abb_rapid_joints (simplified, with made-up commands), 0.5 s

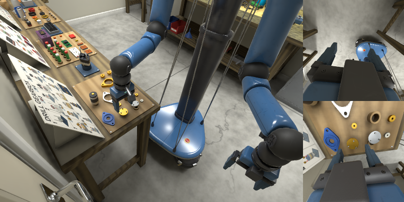R joints -12 10 87 0 -97 111, 489 -132 877, 0 0 -100, -99 17 0, 66. L joints 25 14 90 0 -104 -25, 477 403 924, 0 0 -100, 0 -100 0, 94. Torso joints 788. Base. Camera 832 242 1484, -56 -36 -75, -61 79 7
T_ROB_R: MoveAbsJ [-11.6,9.7,86.9,-0.1,-96.5,111.3], v10, fine, tool0;
T_ROB_R: g_MoveTo 66.1;
T_ROB_L: MoveAbsJ [25.4,13.6,90.0,0.0,-103.6,-25.4], v10, fine, tool0;
T_ROB_L: g_MoveTo 94.0;
Set_torso [788.2];
Set_base [0.0,0.0,0.0];

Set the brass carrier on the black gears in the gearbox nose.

T_ROB_R: MoveAbsJ [-11.2,10.1,82.5,0.0,-92.4,110.9], v50, fine, tool0;
T_ROB_R: g_MoveTo 55.1;
Set_base [0.0,-0.1,0.0];
